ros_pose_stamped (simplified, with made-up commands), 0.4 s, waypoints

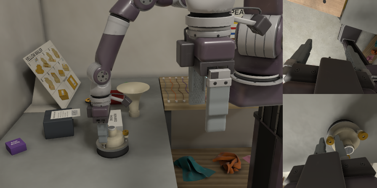R 476 -14 900, 1 1 -100, -8 -100 -1, 28. L 277 461 1195, -1 0 -100, 0 -100 0, 94. Base. Camera 416 905 1399, -7 -93 -36, -100 9 -3
right_pose: {position: {x: 0.4760, y: -0.0140, z: 0.8996}, orientation: {x: -0.999, y: 0.038, z: -0.004, w: 0.004}}
right_gripper: {position: 0.0276}
left_pose: {position: {x: 0.2767, y: 0.4612, z: 1.1953}, orientation: {x: 1.000, y: 0.000, z: -0.003, w: 0.001}}
left_gripper: {position: 0.0940}
base: {forward: 0.0000, left: 0.0000, turn_left: 0.000}

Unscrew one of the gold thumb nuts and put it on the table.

right_pose: {position: {x: 0.4763, y: -0.0146, z: 0.8994}, orientation: {x: -0.870, y: 0.494, z: -0.003, w: 0.002}}
left_pose: {position: {x: 0.2765, y: 0.4607, z: 1.1956}, orientation: {x: 1.000, y: 0.000, z: -0.001, w: 0.000}}
